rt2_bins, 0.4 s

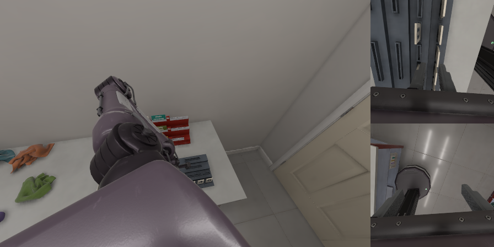R 399 -320 444, 0 0 -100, 0 -100 0, 110. L 172 312 117, 0 0 -100, -39 -92 0, 24. Base. Head 57 46. Camera 98 67 839, 37 58 -73, 84 -55 0

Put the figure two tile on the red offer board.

0 128 128 128 128 128 128 0 125 118 116 128 128 128 200 128 128 128 128 128
